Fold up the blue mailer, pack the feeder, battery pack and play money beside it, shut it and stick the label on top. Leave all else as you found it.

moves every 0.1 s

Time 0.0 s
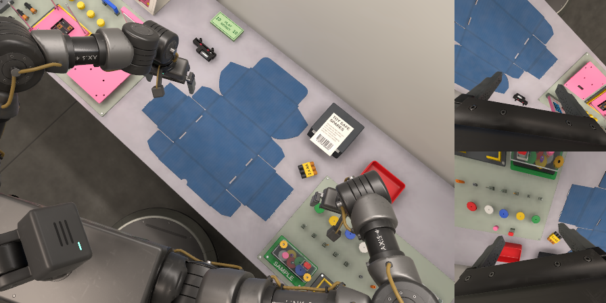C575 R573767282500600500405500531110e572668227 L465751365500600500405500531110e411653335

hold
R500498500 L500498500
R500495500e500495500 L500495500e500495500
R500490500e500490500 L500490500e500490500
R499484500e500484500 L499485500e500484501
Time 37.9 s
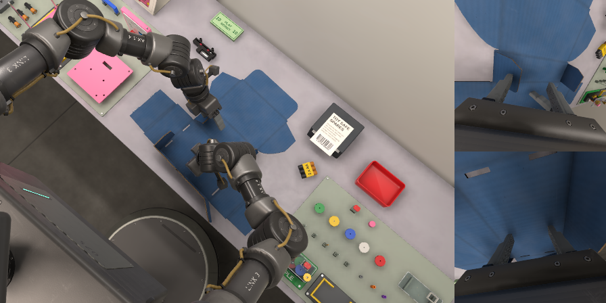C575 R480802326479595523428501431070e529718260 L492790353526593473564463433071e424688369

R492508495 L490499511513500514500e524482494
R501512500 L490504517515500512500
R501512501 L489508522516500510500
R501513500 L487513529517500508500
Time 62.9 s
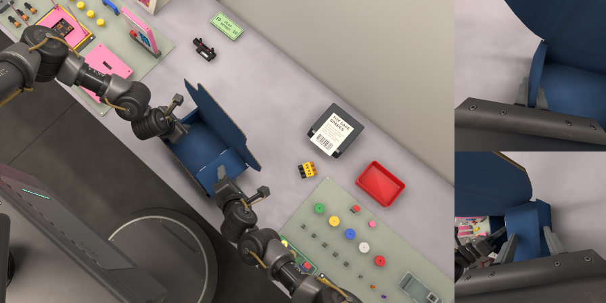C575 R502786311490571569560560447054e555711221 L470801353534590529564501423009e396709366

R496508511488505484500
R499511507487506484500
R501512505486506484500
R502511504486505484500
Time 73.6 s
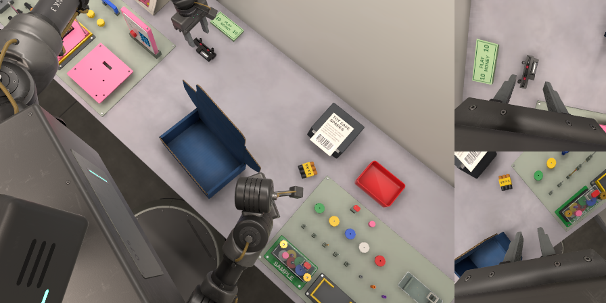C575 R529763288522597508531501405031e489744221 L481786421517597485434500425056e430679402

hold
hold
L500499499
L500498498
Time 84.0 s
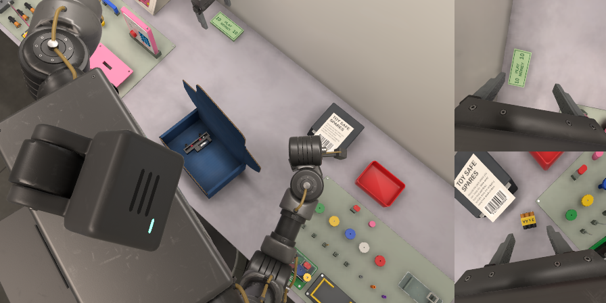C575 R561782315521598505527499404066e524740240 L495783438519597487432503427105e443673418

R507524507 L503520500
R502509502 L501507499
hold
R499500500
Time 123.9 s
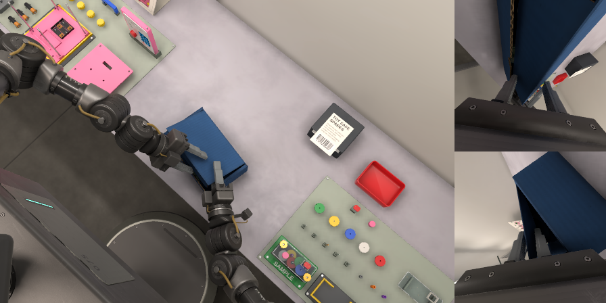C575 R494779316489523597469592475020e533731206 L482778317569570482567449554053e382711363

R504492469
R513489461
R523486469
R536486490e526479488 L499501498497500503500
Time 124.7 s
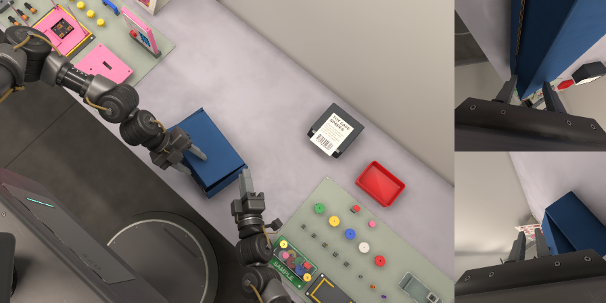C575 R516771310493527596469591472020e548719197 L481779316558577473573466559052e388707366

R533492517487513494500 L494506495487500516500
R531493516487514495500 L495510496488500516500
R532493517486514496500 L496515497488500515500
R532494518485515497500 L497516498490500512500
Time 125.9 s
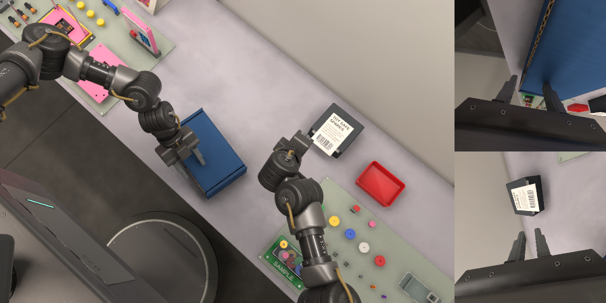C575 R556762330543573553451568446020e551712228 L479785314537582455578500563052e399706366

hold
hold
hold
hold
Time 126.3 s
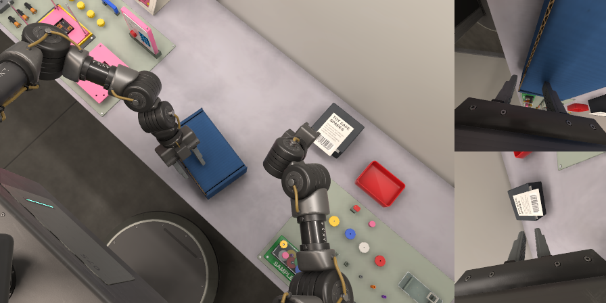C575 R559762331544576547448565444020e549713232 L479785314537582455578500563052e399706366

hold
hold
hold
R500501501
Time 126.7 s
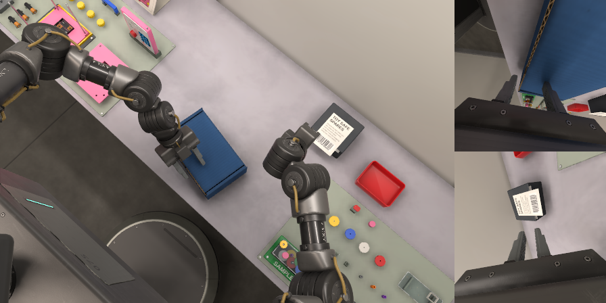C575 R558762331544576547448564444020e549713232 L479785314537582455578500563052e399706366

hold
hold
R500501500501500499516 L499501500500500501460
R503509497505500495500 L498493502500500501460
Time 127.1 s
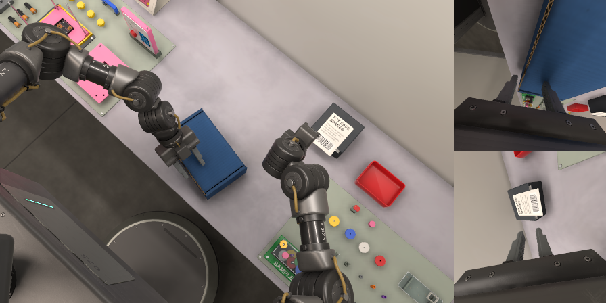C575 R558762331544576548448565444024e549712232 L479785314537582455578500563050e399706366

R507519493510500491500 L497483505501500501460
R511525489513500489500 L498476508501500500465e498483512
R512527487514499488500 L495479514502500501500
R513529487515499487500 L491484523502500502500
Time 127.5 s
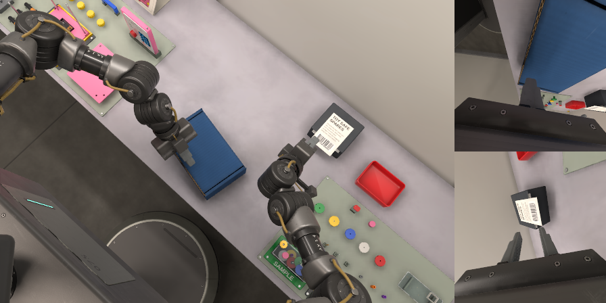C575 R562773327555559559460581457036e555707229 L477777318535583457577500563000e398700370

R513531487516499486500 L488488532503500503500
R511527493513500488500 L485488538503500503500
R508524500 L482487544504500503500
R509517507502500498500 L480485549504500504500
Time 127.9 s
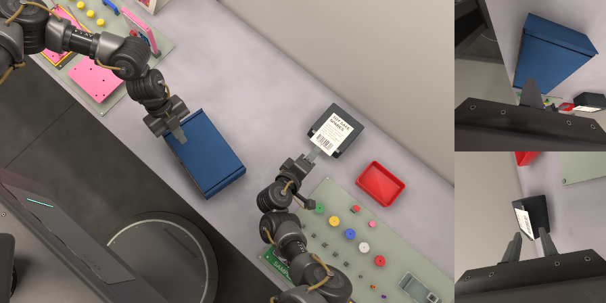C575 R567783325561542567472591469036e549712232 L471772334532587462577500563000e393692375

R511509512 L480485550505501504500
R513503515 L482485548505501504500
R513501516 L484487543504500504500
R510500512 L488491530
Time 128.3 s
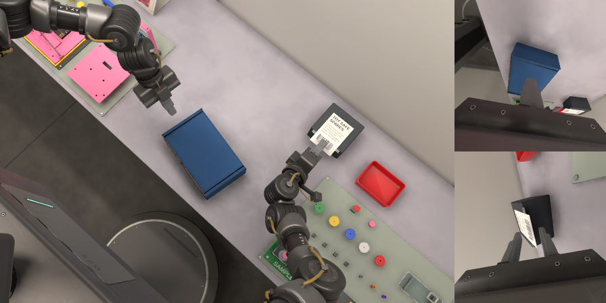C575 R572785331561542567472591469036e546714236 L464766353527590467578500563000e388683379

R505500505 L494496514501500501500
hold
hold
hold
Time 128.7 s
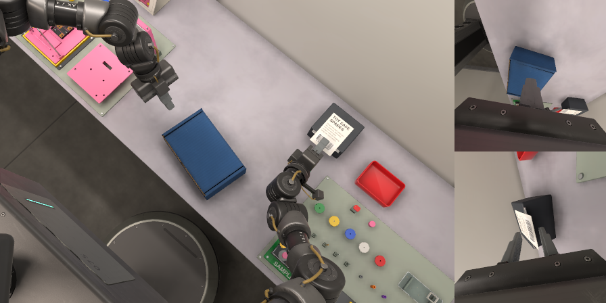C575 R573785331561542567471591469036e546714237 L463766355527590467578500563000e387681380

hold
R500500501500500500464
hold
hold
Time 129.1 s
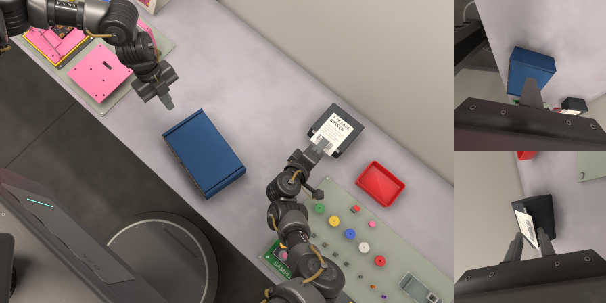C575 R573785332561542567471591469023e546714237 L463766355527590467578500563000e387681380

R500500499
hold
hold
hold
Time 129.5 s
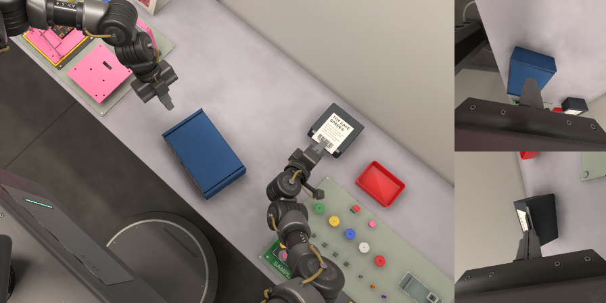C575 R573783332562541567472591470000e546713237 L463766355527590467578500563000e387681380

R499500499e504496500
R499493500e509491499
R500486500
R501481501
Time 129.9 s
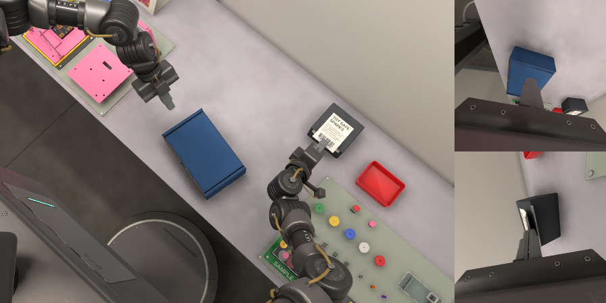C575 R573780332561542567471591469000e549711237 L463766355527590467578500563000e387682380

R501473501
R502460504
R493456503500495500500
R475460500499486500500e525472486
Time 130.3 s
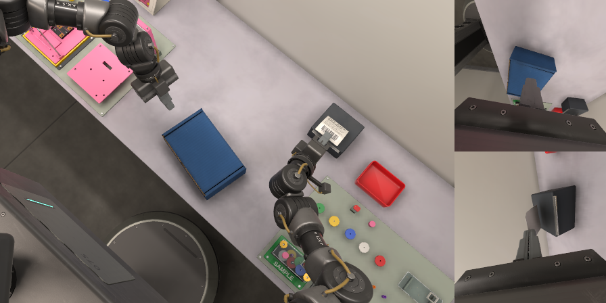C575 R573767333560542568472591468000e556704233 L463766355527590467578500563000e387682380

R454474495499478501500
R440488492499473501500
R433500491499470501500
R431503491498468501500e507491493
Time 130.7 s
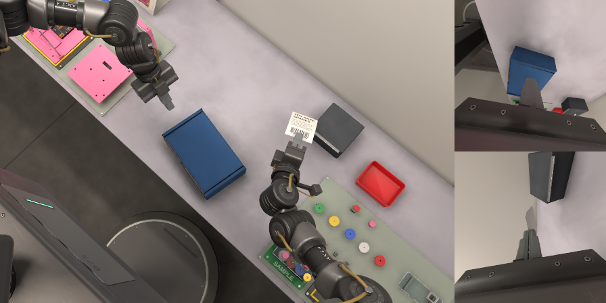C575 R548760331529544585486590458000e562697227 L463766355527590467578500563000e387682380

R430504491498468501500e506490498
R430503491498468500500e504491504
R430504490498469500500e502492508
R430503490498468500500e500492514
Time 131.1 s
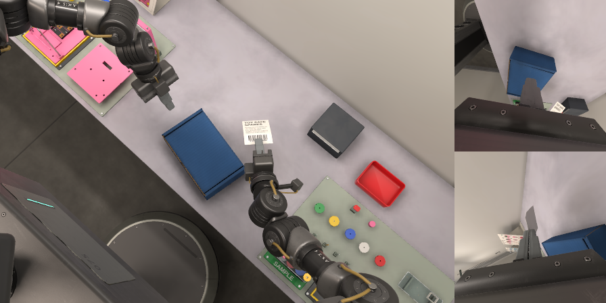C575 R520761327491547588505588453000e564694228 L463766355527590467578500563000e387682380

R430503490498468500500e498491520
R431504491498469500500e495492525
R437504492498472500500e493493527
R447503492498476500500e492496524
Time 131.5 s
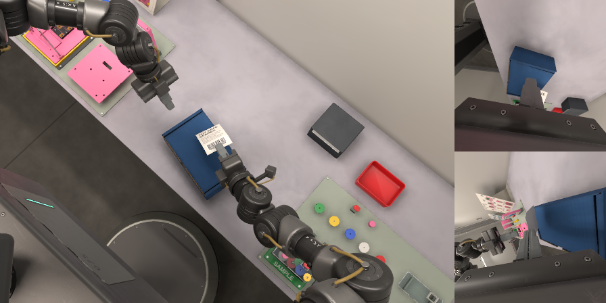C575 R494762325458549576524587457000e562691237 L463766355527590467578500563000e387681380

R465502494499483500500e494500514
R483501497
hold
hold
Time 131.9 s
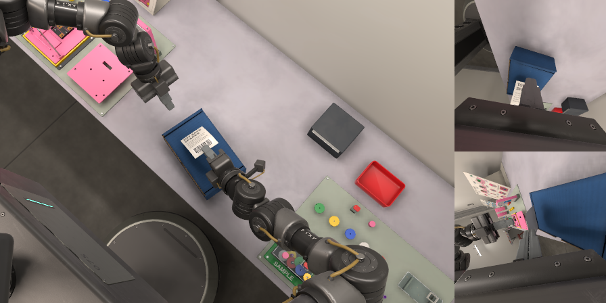C575 R488763324450550571529587459000e561691241 L463766355527590467578500563000e387681380

hold
R499511501
R499521501 L501501499501500501500
R502527496501500501500 L509506490503501502500
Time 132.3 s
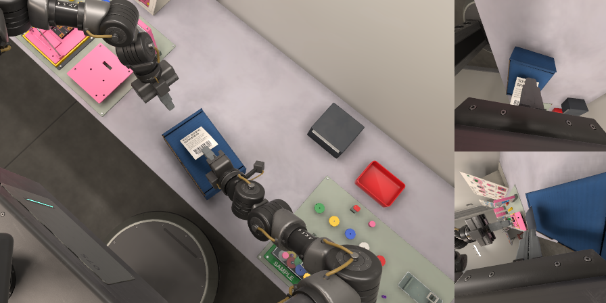C575 R487768324450550571529587459000e559694241 L463766355526591468578500563000e387681380

R507525492503500502500 L518511479505502504500e532504496
R509525489507500505500 L525516471507503506500
R509524489510500507500 L529517469508504506500
R507523491510501508500 L528520469508504506500
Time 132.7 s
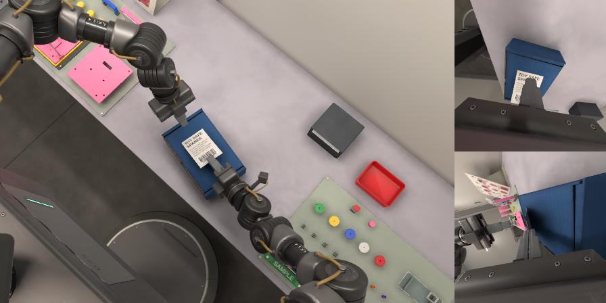C575 R491778320447538575522592469000e555704235 L473773343518595475581500559000e403684376

R504520494509501506500 L524522472507503505500
R501513497506500504500 L516527480506501504500
L509530489505500503500
L503525495503500502500
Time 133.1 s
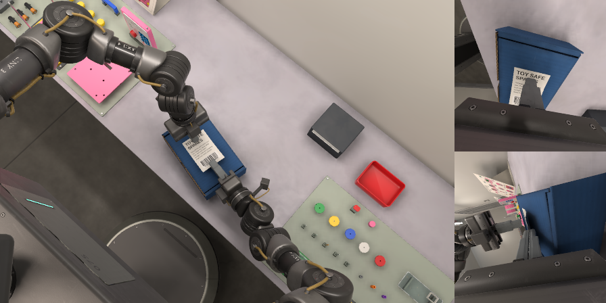C575 R491782319445530578518595475000e550712231 L479784336512598483582500558000e418691369

L501517498
L500508500
hold
hold
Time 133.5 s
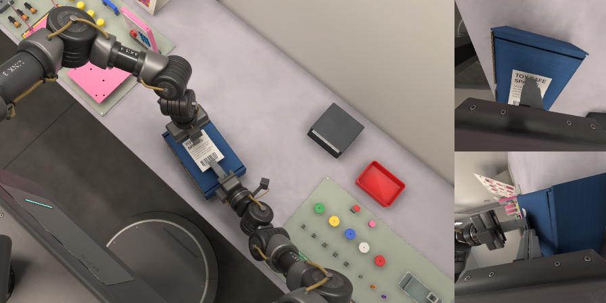C575 R491782319445531578518595475000e550712231 L479786336512598484582499558000e419693367

R500501500499500500512
hold
R500500500
hold
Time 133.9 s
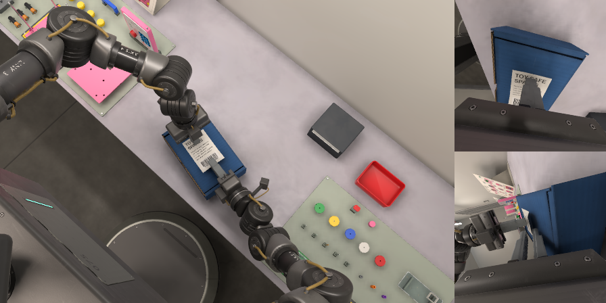C575 R491783319446531578518595475012e550712231 L479786335512598483582499558000e419693367

R502499497
R508494489497502502500
R516487480494505505500e519485482 L500502500
R521477474491507507500 L500496500
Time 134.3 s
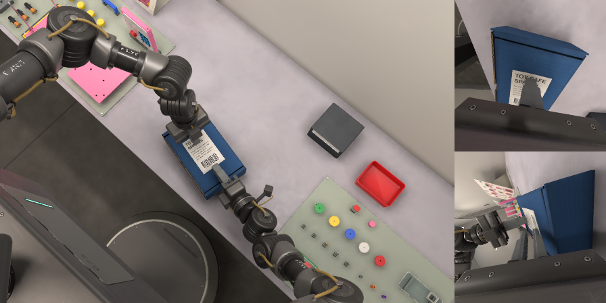C575 R495779313448533579513594469012e554709227 L479786335512598483582500558000e419693367

R521469471490508507500 L501489497
R519466468490508507500 L511491485
R516466465490508508500 L519500474
R515467463490508508500 L516508477
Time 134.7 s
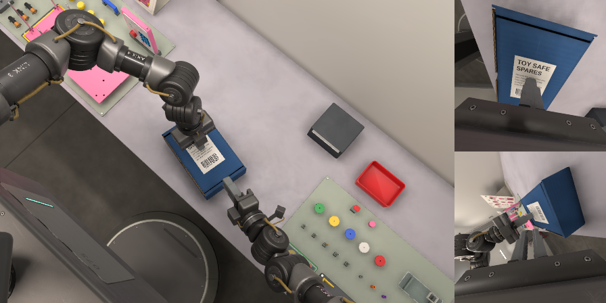C575 R502766300453539579498589455012e565697213 L484784329512598483582500558000e423693365

R514469462489508508500e516473454 L507511489
R512472465490507507500 L501508499e503501498
R509476471492506506500 L499502501
R505485483495503504500 L499496501
